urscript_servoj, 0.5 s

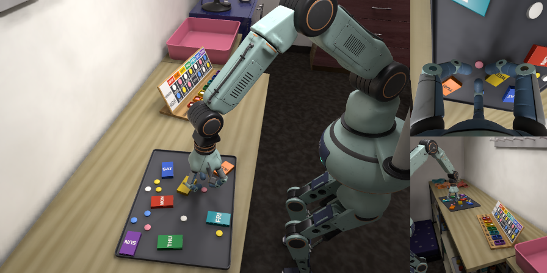R joints -34 41 91 -7 41 43, 441 308 35, 0 0 -100, 100 -8 0, 26, tips 0 -21 132, 18 11 133, -18 11 133. Torso joints 272. Base. Camera 305 907 741, 17 -75 -64, -98 -22 0
servoj([-0.5868, 0.7143, 1.5904, -0.1223, 0.7189, 0.7529])
rq_move(208)
set_thumb([0.000, -0.021, 0.132])
set_index([0.018, 0.011, 0.133])
set_middle([-0.018, 0.011, 0.133])
set_torso([0.272])
set_base([0.000, 0.000, 0.0000])

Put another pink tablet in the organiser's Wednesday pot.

servoj([-0.5835, 0.7429, 1.5868, -0.1224, 0.6914, 0.7512])
set_index([0.018, 0.011, 0.132])
